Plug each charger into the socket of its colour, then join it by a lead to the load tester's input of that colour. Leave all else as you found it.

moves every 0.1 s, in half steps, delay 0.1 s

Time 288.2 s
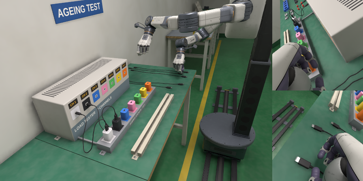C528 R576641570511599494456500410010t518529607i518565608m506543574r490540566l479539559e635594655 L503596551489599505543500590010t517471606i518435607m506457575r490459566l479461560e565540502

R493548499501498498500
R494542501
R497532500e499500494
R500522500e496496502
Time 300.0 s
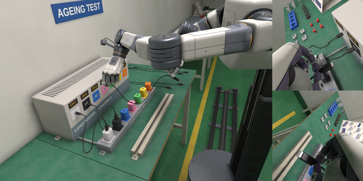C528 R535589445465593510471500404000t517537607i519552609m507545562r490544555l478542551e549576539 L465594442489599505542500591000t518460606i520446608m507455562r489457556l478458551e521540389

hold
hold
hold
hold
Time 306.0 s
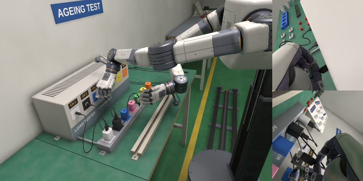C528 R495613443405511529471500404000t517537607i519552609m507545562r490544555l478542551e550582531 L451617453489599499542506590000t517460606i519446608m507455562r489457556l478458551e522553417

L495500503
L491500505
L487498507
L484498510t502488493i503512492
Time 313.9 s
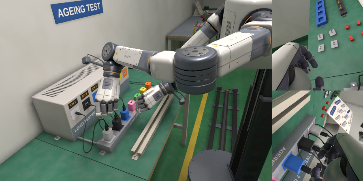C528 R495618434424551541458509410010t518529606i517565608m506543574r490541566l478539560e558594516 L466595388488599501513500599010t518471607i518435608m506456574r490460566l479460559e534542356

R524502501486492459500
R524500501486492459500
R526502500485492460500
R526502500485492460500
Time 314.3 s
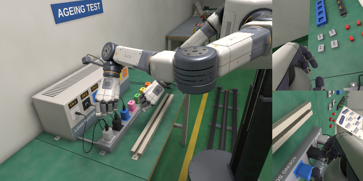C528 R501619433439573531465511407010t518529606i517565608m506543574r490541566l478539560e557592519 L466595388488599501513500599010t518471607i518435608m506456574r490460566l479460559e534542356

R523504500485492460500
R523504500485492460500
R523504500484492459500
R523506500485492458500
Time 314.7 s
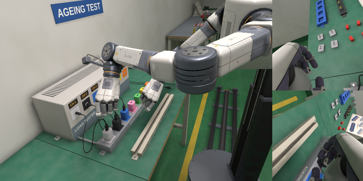C528 R506621433459589520473509404010t518529606i517565608m506543574r490541566l478539560e556592522 L466595388488599501513500599010t518471607i518435608m506456574r490460566l479460559e534542356

R522506502486492459500
R523506500485492460500
R523506500485492460500
R523506500485492460500
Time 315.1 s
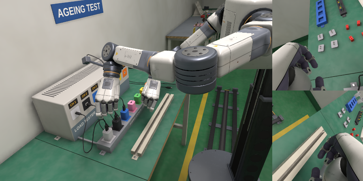C528 R512622433485598509481506402010t518529606i517565608m506543574r490541566l478539560e557592523 L466595388488599501513500599010t518471607i518435608m506456574r490460566l479460559e534542356

R523504500487492462500
R518504499489494469500
R513504500491494475500
R507504501
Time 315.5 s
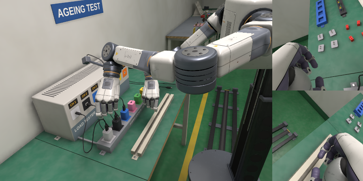C528 R516623432508600500487501401010t518529606i517565608m506543574r490541566l478539560e557593523 L466595388488599501513500599010t518471607i518435608m506456574r490460566l479460559e534542356

hold
R502500501498500499500
R500500500
hold
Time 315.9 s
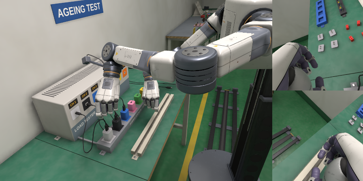C528 R517623432512599498488500401010t518529606i517565608m506543574r490541566l478539560e558593522 L466595388488599501513500599010t518471607i518435608m506456574r490460566l479460559e534542356

B499498499
B498493498
B496485495
B493477492
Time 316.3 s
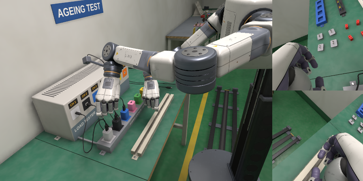C528 R518623434512599498487500401010t518529606i517565608m506543574r490541566l478539560e558593524 L466596390488599502513500599010t518471607i518435608m506456574r490460566l479460559e534542357

B490469490
B488462488
B487455485
B487450483
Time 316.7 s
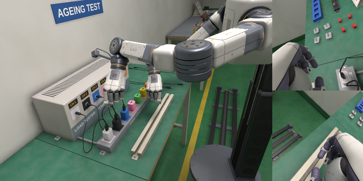C528 R524623451512599498484500401010t518529606i517565608m506543574r490541566l478539560e566593537 L470595410488599502516500599010t518471607i518435608m506456574r490460566l479460559e537542372

B486445482
B484440481
B484435479
B486432478
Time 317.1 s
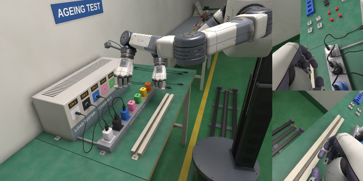C528 R533624481512599497479500402010t518529606i517565608m506543574r490541566l478539560e580593563 L477596442489599503522500598010t518471607i518435608m506456574r490460566l479460559e542542399

B486432477
B486431477
B489430478
B490432479
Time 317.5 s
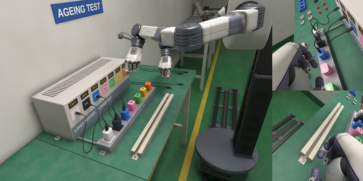C528 R546623517511599496472499404010t518529606i517565608m506543574r490541566l478539560e598593595 L487595482489599503529500596010t518471607i518435608m506456574r490460566l479460559e549542434

B491434479
B493436479
B494441481
B495445482
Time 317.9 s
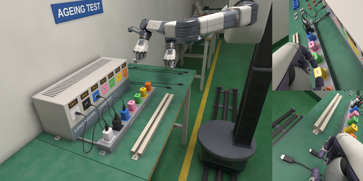C528 R558623550511599495466499406010t518529606i517565608m506543574r490541566l478539560e615593626 L497595520489599504534500594010t518471607i518435608m506456574r490460566l479460559e556542468

B497451484
B498457486
L498502499 B498465489
B499472491
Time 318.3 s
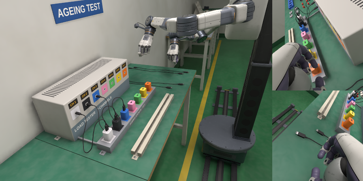C528 R566623574511599495462499408010t518529606i517565608m506543574r490541566l478539560e628593648 L505595546489599504539500592010t518471607i518435608m506456574r490460566l479460559e561542494

B499481494
B499489497
hold
hold
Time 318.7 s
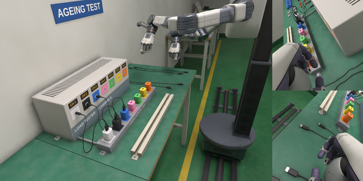C528 R570623583511599495460499408010t518529606i517565608m506543574r490541566l478539560e634593657 L508595556489599504540500592010t518471607i518435608m506456574r490460566l479460559e564542504

hold
hold
hold
R503520505
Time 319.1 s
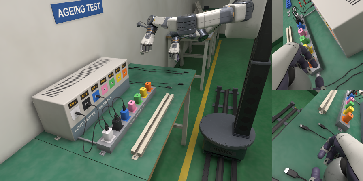C528 R569623582511599495460500408010t518529606i517565608m506543574r490541566l478539560e634593657 L508595555489599505540500592010t518471607i518435608m506456574r490460566l479460559e564542504

R505544507500502500500
R508566509
R510570510
R510564510500502500500
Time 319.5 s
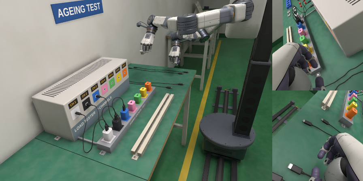C528 R571632584511599495459500409010t518529606i517565608m506543574r490541566l478539560e636596657 L508595555489599505540500592010t518471607i518435608m506456574r490460566l479460559e564542504

R507550508
R503528505
R502512501
hold
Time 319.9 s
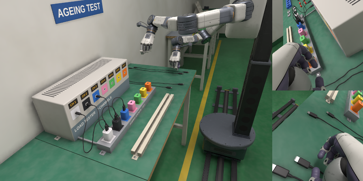C528 R572641585511599495459500409010t518529606i517565608m506543574r490541566l478539560e640599657 L508595555489599505540500592010t518471607i518435608m506456574r490460566l479460559e564542504

hold
hold
R497518500
R496536499
R496544499501500498500
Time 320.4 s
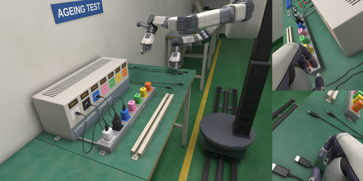C528 R572643585511599495459500409010t518529606i517565608m506543574r490541566l478539560e640599657 L508595555489599505540500592010t518471607i518435608m506456574r490460566l479460559e564542504

R496540499
R497530500
R500522500
R500512500
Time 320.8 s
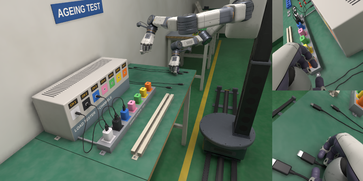C528 R571650585512599495459500409010t518529606i517565608m506543574r490541566l478539560e641600655 L508595555489599505540500592010t518471607i518435608m506456574r490460566l479460559e564542504

hold
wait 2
Rt500505500i501495500
hold
hold
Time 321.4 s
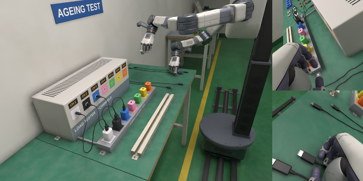C528 R571650585511599495459500409010t518529606i518564607m506543574r490541566l478539560e641600654 L508595555489599505540500592010t518471607i518435608m506456574r490460566l479460559e564542504

Ri500496500
Ri500496500
Rt500498501i500496501
Rt500497501i500496501
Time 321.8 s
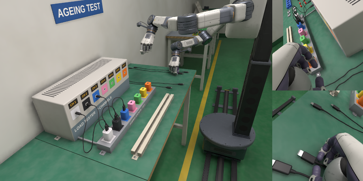C528 R571650585511599495459500409003t518533606i518559607m506543574r490541566l478539560e641600654 L508595555489599505540500592010t518471607i518435608m506456574r490460566l479460559e564542504

Ri500496501
Ri501495500
Rt500498500i501495500
Ri501495500
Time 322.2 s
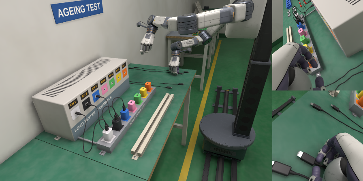C528 R571650584511599495459500409002t518531606i519555608m506543574r490541566l478539560e641600654 L508595555489599505540500592010t518471607i518435608m506456574r490460566l479460559e564542504

Ri500496499
Ri500496499
Rt501508498i501494496m500500499r500500499l500500499
Rt502516493i503487491m500500497r500500497l501500497
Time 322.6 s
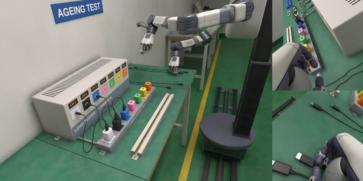C528 R571650584511599495459500409001t518531605i520549607m506543574r490541566l478539560e641600654 L508595555489599505540500592010t518471607i518435608m506456574r490460566l479460559e564542504

Rt503523488i505482485
Rt502521489i504483486m500500497r500500497
Rt502521488i504482485m500500497r500500497l501500497
Rt503521487i505481484m500500497
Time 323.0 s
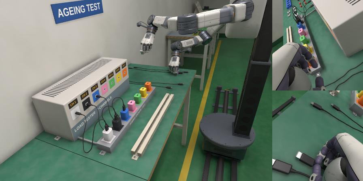C528 R571650585511599495459500409000t518535605i520549607m506543571r490541563l479539557e641600654 L508595555489599505540500592010t518471607i518435608m506456574r490460566l479460559e564542504

Rt503522486i505480483m500500497r500500497
Rm500500497r500500497l500500498
hold
R501502498m500500497r500501497l500501498
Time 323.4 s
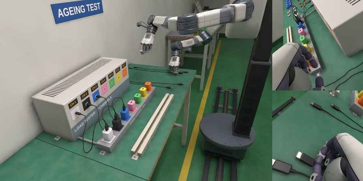C528 R571650585511599495459500409000t518536606i520549607m506544568r490540560l479539554e641600654 L508595555489599505540500592010t518471607i518435608m506456574r490460566l479460559e564542504

R501494498
R501480498m500500497l500501499 L503508512
R503464500t503521487i505481484m500501498r499501499l500501499 L512520537500502500500
R515456491500506500500t502517490i504484487m500501498r499501498l500501499 L522534566
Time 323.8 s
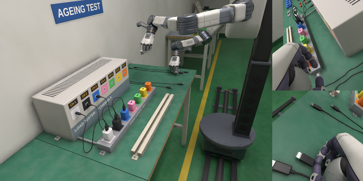C528 R571649585512599495459500409000t518536606i520549608m506544565r490541557l479540552e641600655 L508596556489599505540500592010t518471607i518435608m506456574r490460566l479460559e564543505

R537458476500512500500t501513493i503487491m500501498l500501498 L529546589500504500500
R556462460500518500500t501511494i502489492m500501498r500501499l500501499 L534552603e490528578
R568466452500522500500m500501499r500502499 L536554607500504500500e492528588
R569468450500522500500t502514493i503487490 L535554604500504500500e497530592
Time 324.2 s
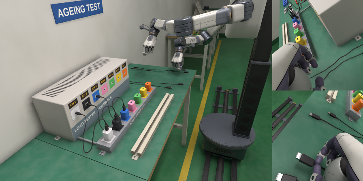C528 R577641581511599494453500412000t517535606i519549608m506545562r490542556l478542550e644602657 L513604571489599505542500591010t518471607i518435608m506456574r490460566l479460559e562548517

R571470451500522500500t502516491i503485488m500500501r500501500 L535556604500504500500e503532594
R569470450500522500500t503518489i504483486 L532560601502504501500
R569470450500522500500t503520487i505481484 L530566592502504501500
R564472454500520500500t503522485i505480482 L525576575
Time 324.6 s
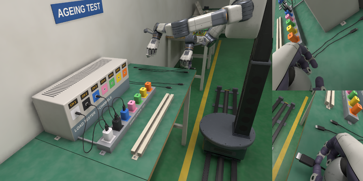C528 R589636572510599493441500419000t517535606i520549608m506545562r490543555l478542550e651607655 L519613589490599505544500590010t518471607i518435608m506456574r490460566l479460559e562554535

R556476460500518500500t503523485 L518588555500502500500
R539482472498514499500i505479481 L511590534
R520492485t503521486i505480483 L506580518e520534533
R505498497t503522485i505480482 L501554506
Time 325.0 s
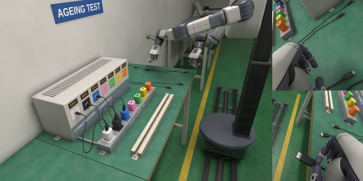C528 R602630563508599491430500428000t517536606i519549608m506545562r490543555l478542550e657611649 L523631603490599505546500589010t518471607i518435608m506456574r490460566l479460559e567563548

Rt503518489i504483486 L499526502
Rt502514492i503486489m500500499r500501499l500501499
Rt502511494i503489491r500500499
Rl501500500
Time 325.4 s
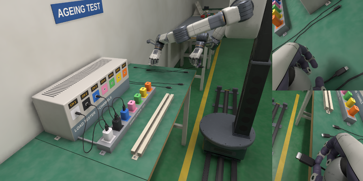C528 R602630563509599491430500429000t517536606i519549608m506545562r490544555l478542550e657612649 L523638604489599505546500589010t518471607i518435608m506456574r490460566l479460559e568566551

Rm500500501l500499501
hold
hold
L501500498
hold
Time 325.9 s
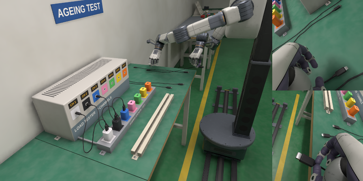C528 R602630563509599491430500429000t517535606i519549608m506545562r490543555l477542551e657611649 L524638604489599506546500589010t518471607i518435608m506456574r490460566l479460559e568566551

hold
hold
L488522509500498500500
L479544517500494500500
L480556520500494500500
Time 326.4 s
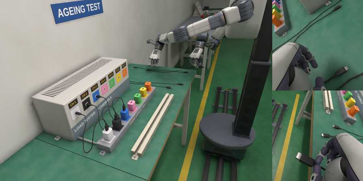C528 R602630563509599491430500429000t517535606i519549608m506545562r490543555l477542551e657611649 L523639604489599506545500589010t518471607i518435608m506456574r490460566l479460559e569566552

L482552516499494502500
L491542508
L498530503
L501516498502500501500
